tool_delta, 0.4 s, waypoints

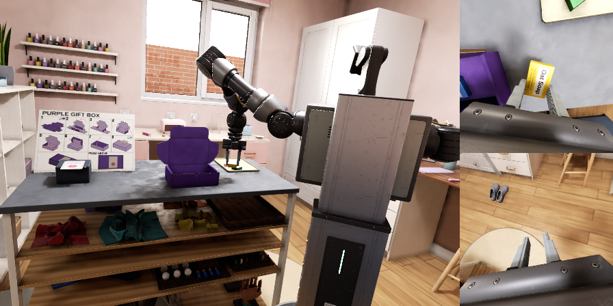R 813 487 1269, 36 82 44, 78 -1 -62, 26. L 45 346 1278, 0 100 2, 100 0 3, 41. Base. Camera 1238, 2 23 97, 100 -9 0

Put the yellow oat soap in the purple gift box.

R500501502500500500500 L463357508502505458491 B500500500
